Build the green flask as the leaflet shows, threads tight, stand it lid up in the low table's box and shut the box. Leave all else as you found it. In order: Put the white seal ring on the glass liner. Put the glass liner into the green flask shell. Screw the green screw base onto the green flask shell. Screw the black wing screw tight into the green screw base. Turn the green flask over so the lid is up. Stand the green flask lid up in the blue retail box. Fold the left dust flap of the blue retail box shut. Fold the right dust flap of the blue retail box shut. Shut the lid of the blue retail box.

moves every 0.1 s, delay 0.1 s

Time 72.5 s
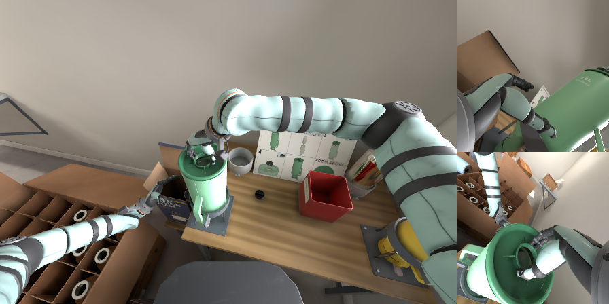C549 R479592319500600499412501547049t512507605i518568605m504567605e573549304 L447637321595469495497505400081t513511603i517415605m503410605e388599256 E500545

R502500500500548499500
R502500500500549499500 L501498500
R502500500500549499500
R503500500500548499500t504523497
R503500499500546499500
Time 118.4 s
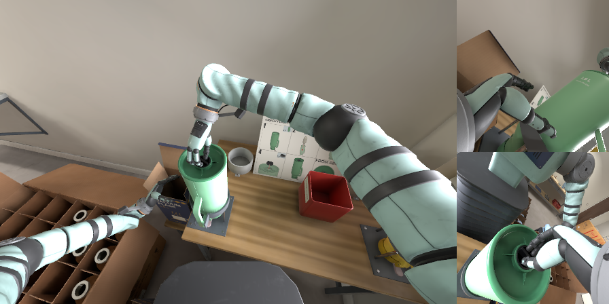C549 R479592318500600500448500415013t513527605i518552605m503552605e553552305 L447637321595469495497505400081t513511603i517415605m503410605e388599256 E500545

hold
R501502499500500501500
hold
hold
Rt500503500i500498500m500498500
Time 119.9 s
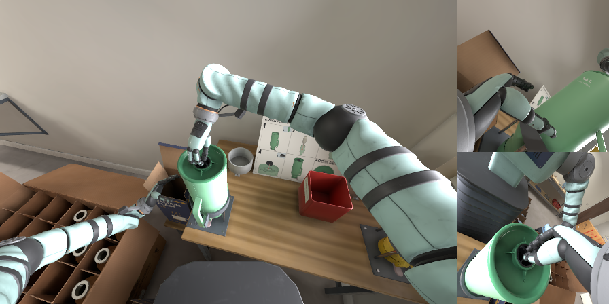C549 R479592318500600500448500415000t514535605i517548605m503547605e553552306 L447637321595469495497505400081t513511603i517415605m503410605e388599256 E500545

Rm501490496
Ri498483492
Rt501524488
hold
hold
R502501499500507500500
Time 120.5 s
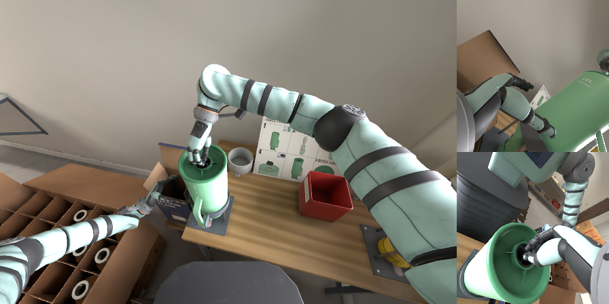C549 R479592318499600500448500415000t515535604i521547605m505546605e553553306 L447637321595469495497505400081t513511603i517415605m503410605e388599256 E500545

R502501499500517500500
R501502499500530500500
R501502499500541500500
R501502499500548500500
R501502500500551500500
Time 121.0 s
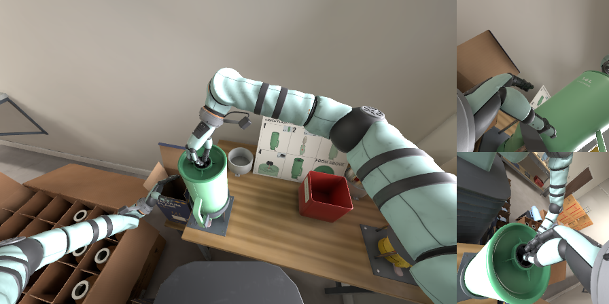C549 R479592318500600501412501452000t515534604i521546605m505546606e567552305 L447637321595469495497505400081t513511603i517415605m503410605e388599256 E500545

R500502499500551501500t503525487i496485493m499490495
R500502499500551501500
R500502499499551501500
R500502498499551501500
R500502499500552501500
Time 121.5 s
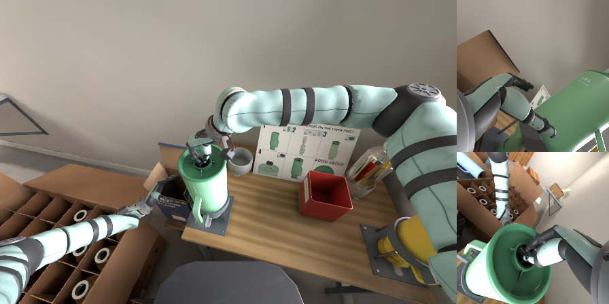C549 R479592319501600500411501545000t514534604i520546605m504546605e572537304 L447637321595469495497505400081t513511603i517415605m503410605e388599256 E500545

R499502500501552501500
R499501499501552501500
R500501499500552500500
R500501500500552500500
R500501499501551499500
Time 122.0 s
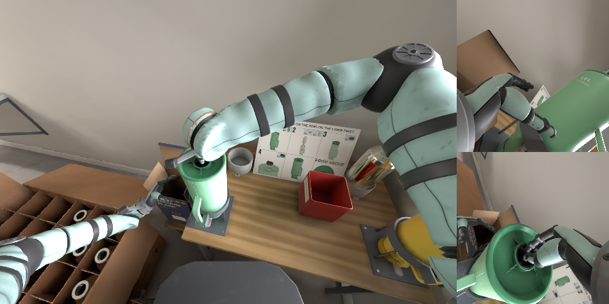C549 R479592319499600499488501599000t514534604i520546605m504546605e550523302 L447637321595469495497505400081t513511603i517415605m503410605e388599256 E500545

R501501499501549499500
R501501499500546500500
R501501499500535500500
R501501499500523499500e474490485
R502501499500512500500t504525487i496484492m500491495
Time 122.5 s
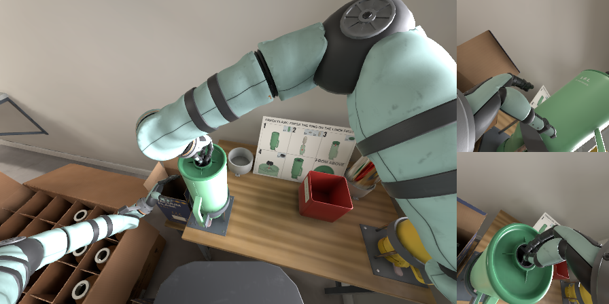C549 R479592319499600500562501579000t514534604i520546605m504546605e530513293 L447637321595469495497505400081t513511603i517415605m503410605e389599256 E500545

R501501499501504500500
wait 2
R501499499
hold
Rt504526487i494484492
hold
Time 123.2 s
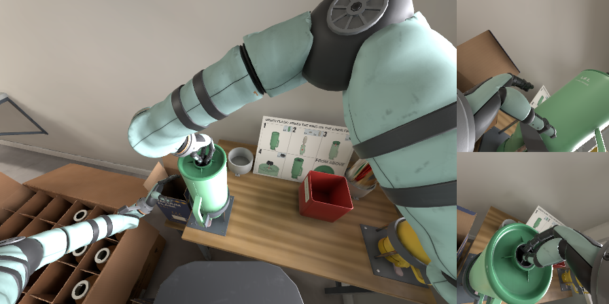C549 R480592319500600500567500574000t515533604i522545605m503545605e528512292 L447637321595469496497505400081t513511603i517415605m503410605e388599256 E500545

hold
R501498499
hold
hold
Ri498484492m501492496
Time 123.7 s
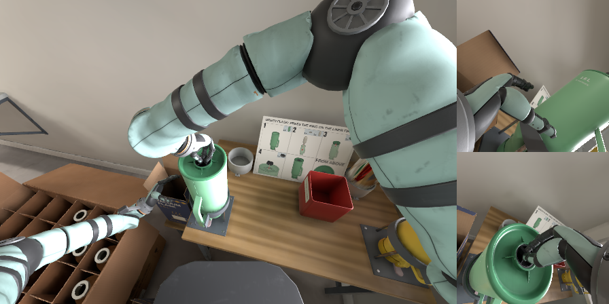C549 R480592319500600500567500574000t515533604i519546605m503545604e529512292 L447637321595469496497505400081t513511603i517415605m503410605e388599256 E500545

Rt502513495i498493497m501496498
Rt500499500i501500500m500501500
Ri503500500
Rt500498500i502501500m499502500
Rt500498500i501501500m500503500
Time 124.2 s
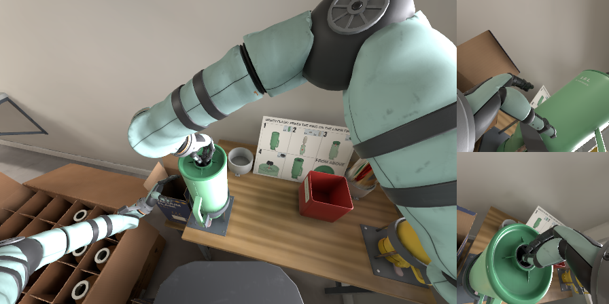C549 R480592319500600500567500574003t515531605i518548605m503546604e528512292 L447637321595469496497505400081t513511603i517415605m503410605e388599256 E500545

R501499499t500497500i501503500m500504500
Rt500497499i501503499m500504500
Rt500498500i501503499
Rt499498500i499501500
hold
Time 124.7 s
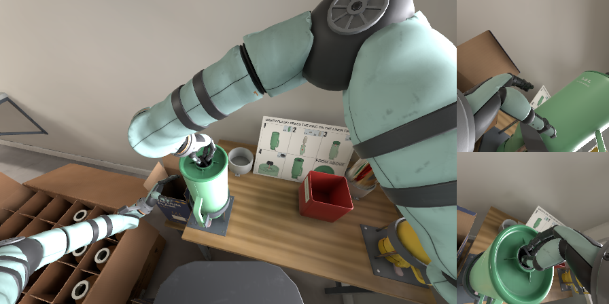C549 R480592319500600500567500574012t515527604i519552605m503551604e529512292 L447637321595469495497505400081t513511603i517415605m503410605e388599256 E500545

Rt498499500m500501501
hold
R501498499i499500500
R501496499t499499500
R501492499500498500500
R501489499500493500500
R501489499500483500500
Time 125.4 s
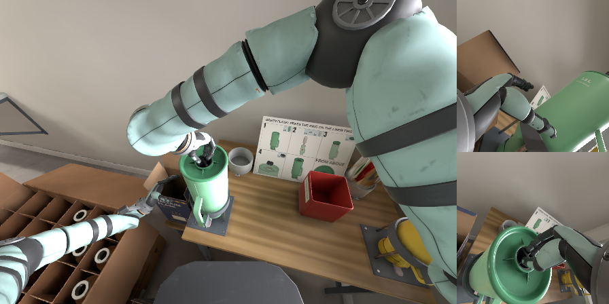C549 R480590319500600500565500576013t513527604i518552605m503552605e529511291 L447637321595469496497505400081t513511603i517415605m503410605e388599256 E500545

R501492499500470500500
R501496499500460500500
R501498499499453501500e549524522
R501499498499450501500
R502500498500449501500
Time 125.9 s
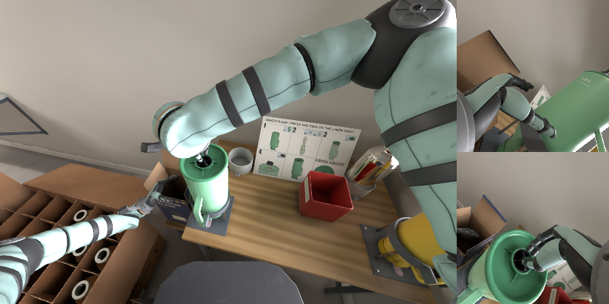C549 R479588319500600499491501600013t513526604i518552605m503552605e552519301 L447637321595469496497505400081t513511603i517415605m503410605e389599256 E500545

R501501498500449500500
R501500499500448500500
R501499499500448501500
R501499499499448502500
R501500499499449501500
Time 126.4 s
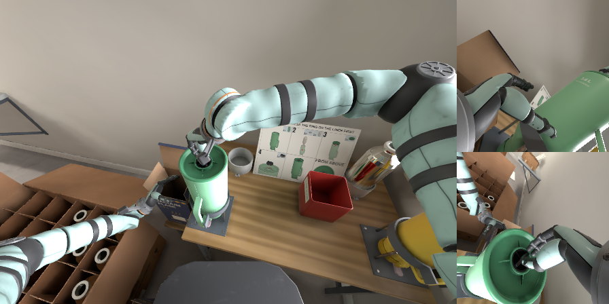C549 R479588318501600500412501548013t513526604i518552605m503552605e573536303 L447637321595469496497505400081t513511603i517415605m503410605e388599256 E500545

R501499499499449501500
R501499499499448501500
R501499499499448501500
R500499498499450501500
R500499497499453501500
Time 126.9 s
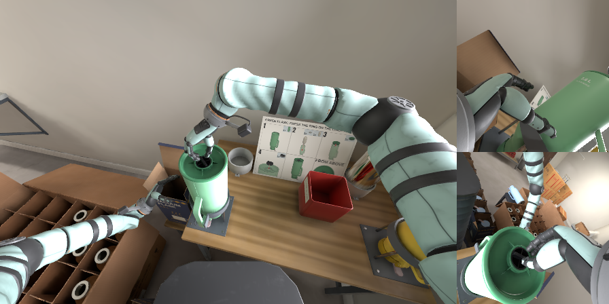C549 R479588318500600501411501455013t513526604i518552605m503552605e566550305 L447637321595469496497505400081t513511603i517415605m503410605e388599256 E500545

R500498497499462500500
R500498498499474500500
R501499498499485500500
R502499498500494500500
hold
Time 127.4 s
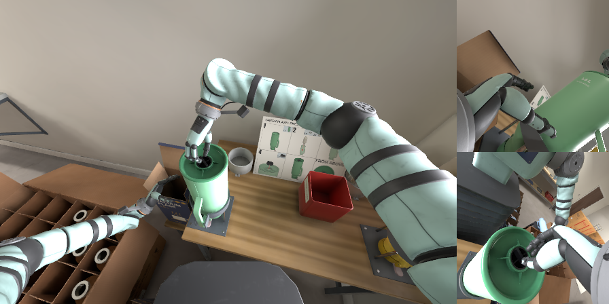C549 R479588318499600499438499421013t513526604i518552605m503552605e557551306 L447637321595469496497505400081t513511603i517415605m503410605e389599256 E500545

hold
hold
R501501498
R501503498500500499500
R502506498
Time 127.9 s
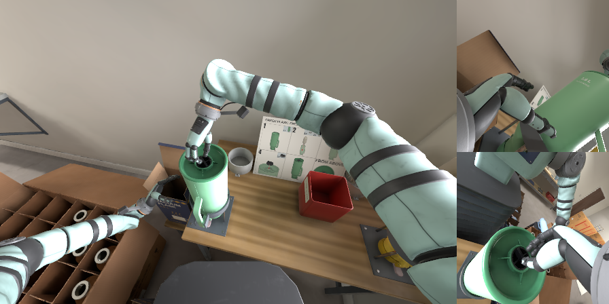C549 R480589318500600500438500421013t513526604i518552605m503552605e556551306 L447637321595469495497505400081t513511603i517415605m503410605e388599256 E500545

R503508498
R502507499
R501504499
R501501499
hold
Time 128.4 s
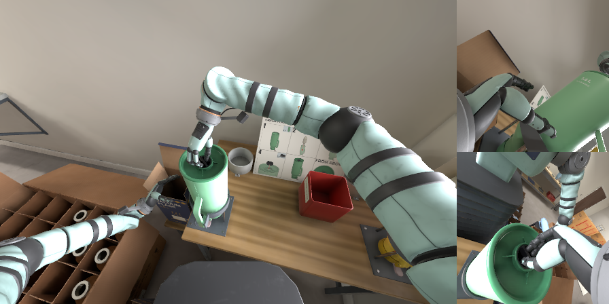C549 R480593318500600500438500421013t513526604i518552605m503552605e556554305 L447637321595469495497505400081t513511603i517415605m503410605e388599256 E500545

hold
Rt500503500i500498500m500497500
Rt500505500i500496500m500495500
Rm500495500
Rt500505500i500496500m500494500
Rt500505500i500501500m500494500
Rt500504500i500501500
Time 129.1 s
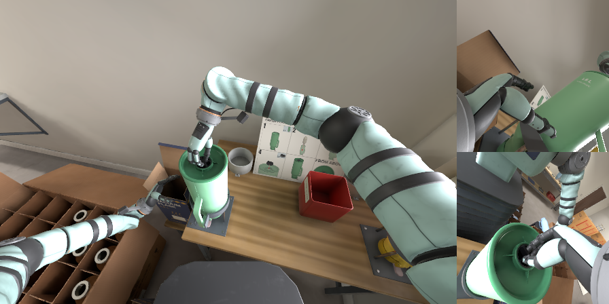C549 R480593318500600500438500421005t513530605i518549605m503546606e556554305 L447637321595469496497505400081t513511603i517415605m503410605e388599256 E500545

Rt501514494i500491496m501496497
Rt503527486i499481492m501492494
Rt505536477i498475487m501488491
Rt504529484i499480491m501490494
Rt503524487i499484492m500492495
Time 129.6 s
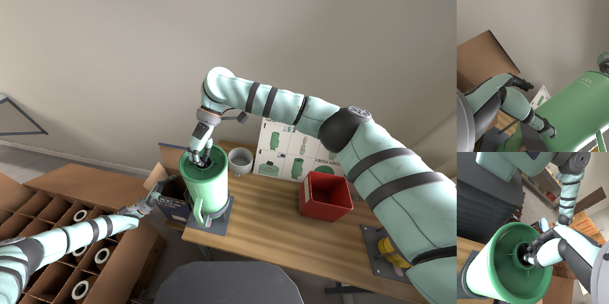C549 R480593318500600500438500421000t514534604i517547605m504544605e556554305 L447637321595469496497505400081t513511603i517415605m503410605e388599256 E500545

hold
hold
hold
Rt503526487i495487494m502492496
R501498498500504500500
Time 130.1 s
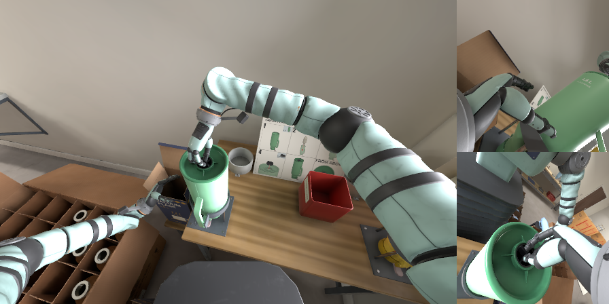C549 R480593318500600500438500421000t513532604i522546604m502544604e556554305 L447637321595469496497505400081t513511603i517415605m503410605e388599256 E500545

R501498498500510500500t503527486i495486494
R501499498500520500500t504528486i496485493m501491495
R501499499500533500500t504528485
R501499499500543500500t505530483i495483491m502489494
R501499499500547500500t507532480i501480489
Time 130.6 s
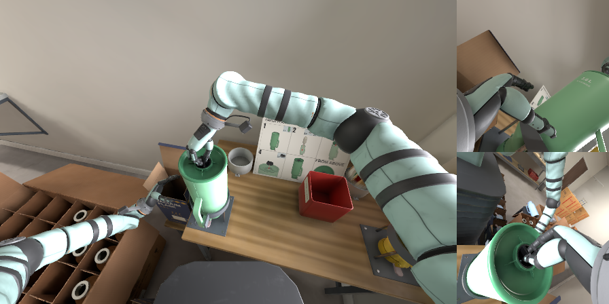C549 R480593318501600500412501452000t512533604i515547605m501543604e564554305 L447637321595469495497505400081t513511603i517415605m503410605e388599256 E500545

R501499499501549500500t506534479i501478488m502489494
R501499499501549500500
R500499498500549501500
R500499498500550501500
R500499499501550500500
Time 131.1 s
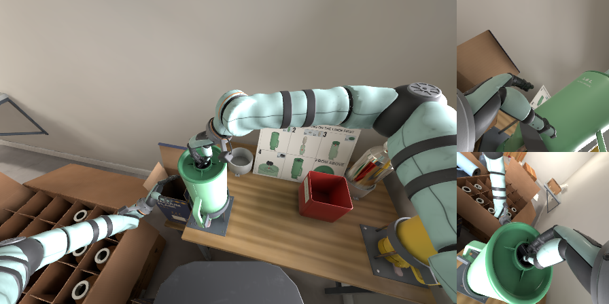C549 R480593318501600499413501550000t514533604i518546605m506543605e573539304 L447637321595469495497505400081t513511603i517415605m503410605e388599256 E500545

R500499500501550500500
R500499500501550500500
R500499500501550500500
R500499500501550499500
R500499500501550499500
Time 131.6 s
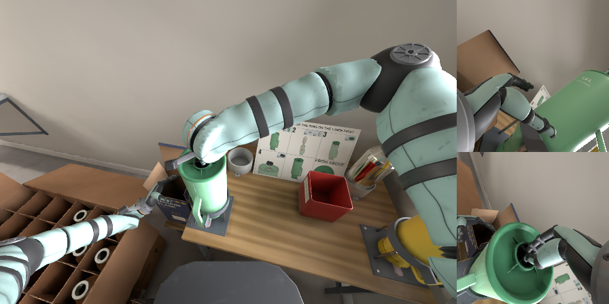C549 R480593318500600499480501598000t513533604i518546604m506544605e558528304 L447637321595469496497505400081t513511603i517415605m503410605e388599256 E500545

R501499499501549499500
R501499499501547499500
R501498499501540499500
R501498499500529499500t508534478i498480489m498487492e470489484
R501498500500517499500e479491487
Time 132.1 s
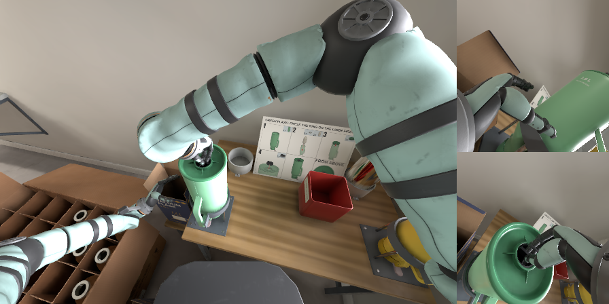C549 R480593319500600499559500581000t510533604i518545604m506545605e533515295 L447637321595469495497505400081t513511603i517415605m503410605e389599256 E500545

R501498500501508500500m498485491
hold
hold
R501498499500500500500t510529484i498485492m499486492
Rt504512496i499494498m500495498
Rt500499500i500501500m501500500
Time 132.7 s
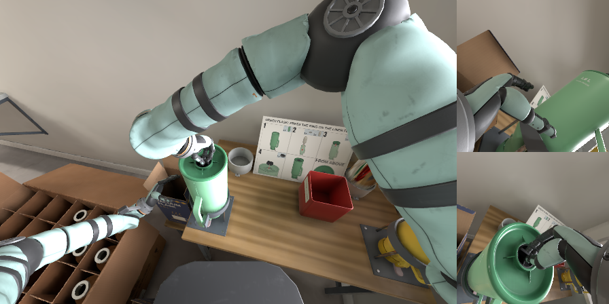C549 R480593319501600500567500574000t509533603i519545604m505546605e528513292 L447637321595469495497505400081t513511603i517415605m503410605e388599256 E500545

Rm501501500
Rt500498500i500502500m501502500
Rt501498500i500503500m500502500
Rt501496500i500504500m500504500
Ri500504500
Rt501496500i500504500
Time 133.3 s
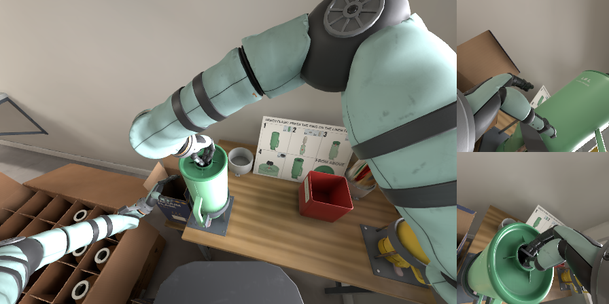C549 R480593319501600500567500574007t508530603i518548604m506550606e528513292 L447637321595469496497505400081t513511603i517415605m503410605e388599256 E500545

Rt502496500
Ri500503500
hold
Rt506497502i499505502m498500500
R501496499t506504500i499500501m498498499
R501493499t506511498i499495499m498496498
R500489499500496500500t507517494i499490496m499494497
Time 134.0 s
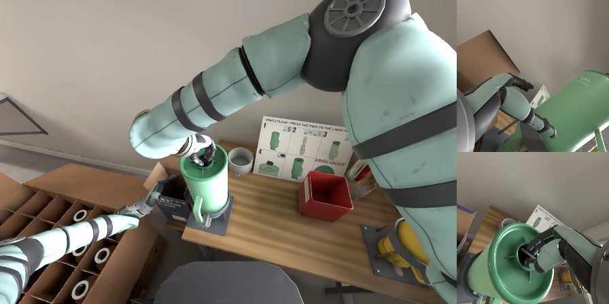C549 R480593319501600500567500574010t509529603i518552605m504551605e528512291 L447637321595469496497505400081t513511603i517415605m503410605e388599256 E500545

R501487498500490500500t501495502i500501501m500502501
R501489498500478500500
R501493499500466500500m500505502
R502496499500456501500t500495501
R502498499499451501500
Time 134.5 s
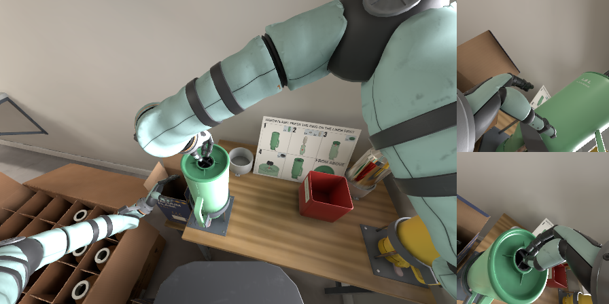C549 R480588319501600500540500592011t512528604i518551605m504551605e537511294 L447637321595469495497505400081t513511603i517415605m503410605e389599256 E500545

R501499499500449501500
R501499498500448501500
R501499498500447500500
R501499498500448501500
R501499498499448501500e534536502
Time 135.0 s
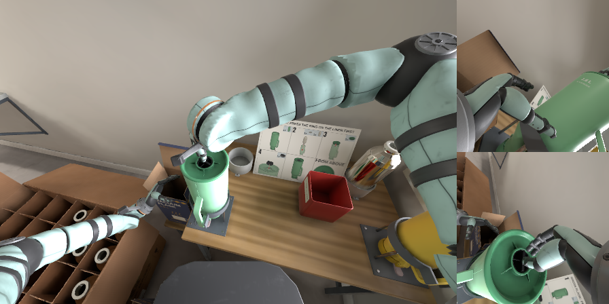C549 R479588318501600500438501579013t512527604i518552605m503552606e569530303 L447637321595469496497505400081t513511603i517415605m503410605e388599256 E500545

R502499499499448501500
R502500500499447501500
R501499500499447501500
R500499499499448501500
R500499498498448501500
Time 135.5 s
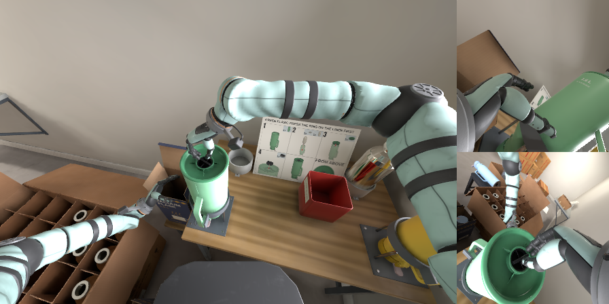C549 R480588318501600501400501501013t512527604i518552605m503552606e574543304 L447637321595469496497505400081t513511603i517415605m503410605e388599256 E500545

R500499497498450500500
R500498497499454500500
R500498498499464500500
R500498498499477500500
R501499498500488500500
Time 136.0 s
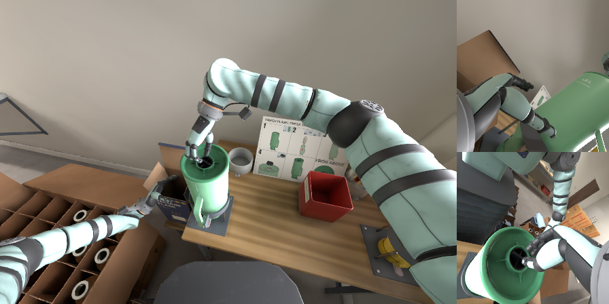C549 R480588318500600500438500422013t512527604i518552605m503552606e556550306 L447637321595469496497505400081t513511603i517415605m503410605e388599256 E500545

hold
hold
hold
R501499498500496499500
R502500498500491500500
